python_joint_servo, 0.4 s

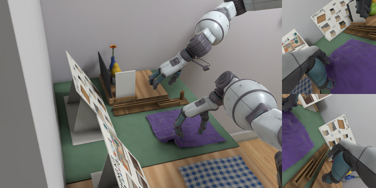R joints 85 49 -90 113 19 -63 41, 716 -174 121, 29 -36 -89, 84 54 6, 70, tips 21 13 154, 30 103 155, 6 103 155. L joints 76 42 -91 120 16 -87 98, 590 93 55, 4 1 -100, -97 -24 -4, 63, tips 21 -16 153, 30 -99 154, 6 -100 154. Torso joints 499. Base. Camera 705 1078 807, 8 -85 -51, -100 -10 1
right.servo_j([1.479, 0.861, -1.568, 1.971, 0.331, -1.094, 0.715])
right.gripper.move(0.070)
right.move_thumb(0.021, 0.013, 0.154)
right.move_index(0.030, 0.103, 0.155)
right.move_middle(0.006, 0.103, 0.155)
left.servo_j([1.319, 0.741, -1.586, 2.097, 0.279, -1.514, 1.713])
left.gripper.move(0.063)
left.move_thumb(0.021, -0.016, 0.153)
left.move_index(0.030, -0.099, 0.154)
left.move_middle(0.006, -0.100, 0.154)
torso.move(0.499)
base.move(0.000, 0.000, 0.000)

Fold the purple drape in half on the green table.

right.servo_j([1.402, 0.829, -1.526, 1.938, 0.477, -0.963, 0.825])
right.move_index(0.030, 0.102, 0.155)
left.servo_j([1.316, 0.731, -1.587, 2.091, 0.271, -1.523, 1.718])
left.gripper.move(0.062)
left.move_index(0.030, -0.099, 0.155)
left.move_middle(0.006, -0.099, 0.154)
